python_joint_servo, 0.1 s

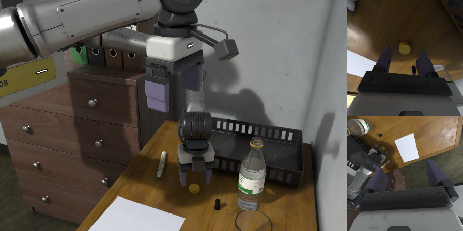R joints 103 9 -83 60 -83 104 -127, 621 -29 397, 0 0 -100, 0 -100 0, 94. L joints 77 33 -100 87 -101 73 7, 556 169 45, 0 0 -100, 76 65 0, 60. Torso joints 286. Base. Camera 887 -439 602, -49 74 -46, 84 55 -1
right.servo_j([1.790, 0.154, -1.449, 1.046, -1.457, 1.812, -2.221])
right.gripper.move(0.094)
left.servo_j([1.339, 0.569, -1.746, 1.513, -1.756, 1.266, 0.128])
left.gripper.move(0.060)
torso.move(0.286)
base.move(0.000, 0.000, 0.000)

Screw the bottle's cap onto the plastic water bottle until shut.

left.servo_j([1.304, 0.555, -1.754, 1.478, -1.777, 1.234, 0.117])
left.gripper.move(0.046)
